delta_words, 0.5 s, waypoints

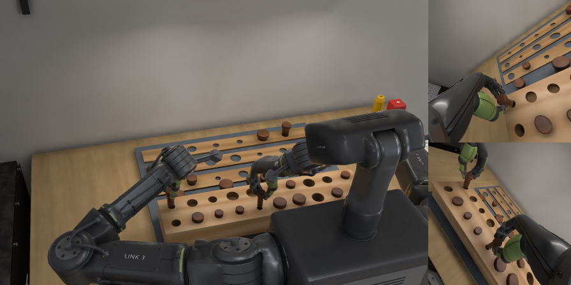R 152 895 939, -4 100 2, -65 -4 76, 15, tips 15 32 124, 23 62 125, 6 62 124, -10 43 56, -22 42 51. L -90 896 937, -2 100 4, 41 4 -91, 19, tips 15 -30 124, 24 -65 125, 6 -63 125, -10 -43 56, -22 -41 51. Base. Camera 1035, 2 61 79, 100 -3 0

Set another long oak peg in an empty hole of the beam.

R right 2 down 22 away 1 tipaway 0 close 14t503526490i497484494m500489496r500500500l500500500 L down 22 near 1 tipaway 0 close 15t502480494i498513496m500507497r500499499l500500500 B500500500
